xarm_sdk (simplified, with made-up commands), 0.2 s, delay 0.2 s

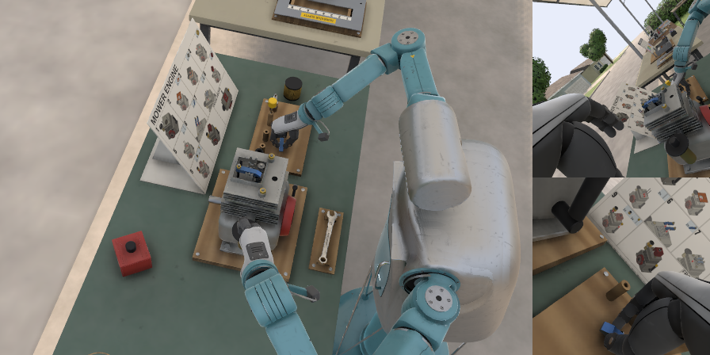R 455 -349 797, 0 -2 -100, 100 6 0, 0, tips 15 37 123, 16 58 124, 7 45 63. L 479 211 1127, 13 -32 -94, -35 87 -34, 82, tips 15 2 125, 21 -96 126, 4 -96 125. Base. Camera 459 779 2169, 1 -59 -81, -99 -14 9
right.set_servo_cartesian([454.5, -349.1, 796.5, -179.7, 1.4, 93.5])
right.set_gripper_position(0)
right.move_thumb(15.4, 36.6, 123.3)
right.move_index(15.9, 58.3, 124.3)
right.move_middle(6.9, 44.6, 62.8)
left.set_servo_cartesian([479.3, 211.1, 1127.4, -160.0, 0.0, -158.1])
left.set_gripper_position(730)
left.move_thumb(15.0, 1.8, 124.6)
left.move_index(20.7, -95.6, 125.7)
left.move_middle(4.1, -95.7, 125.5)
base.move(0.0, 0.0, 0.0)

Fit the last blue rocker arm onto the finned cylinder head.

right.set_servo_cartesian([442.7, -348.6, 785.9, -179.3, 2.4, 92.6])
right.move_thumb(16.5, 48.2, 119.1)
right.move_index(17.7, 46.8, 120.0)
right.move_middle(6.8, 44.7, 62.5)
left.set_servo_cartesian([479.1, 211.2, 1127.5, -160.0, 0.1, -158.1])
left.move_thumb(15.0, 2.2, 124.8)
left.move_index(20.7, -95.8, 125.7)
left.move_middle(4.1, -96.2, 125.5)
